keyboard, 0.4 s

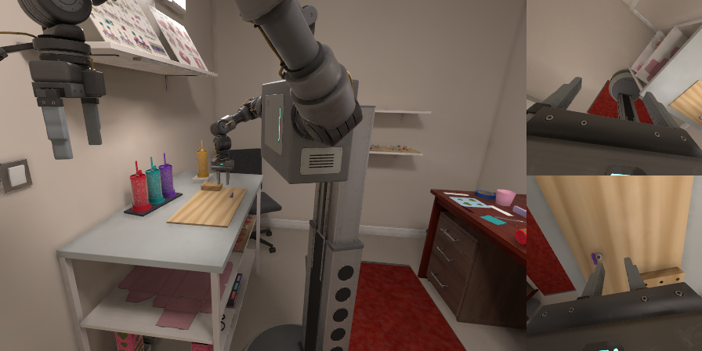R -203 436 1333, 0 100 0, -99 0 12, 36. L -299 79 431, 0 100 0, -22 0 98, 110. Base. Camera 1380, 1 28 96, 100 -2 0

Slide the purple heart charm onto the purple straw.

R> d29 f24 s3
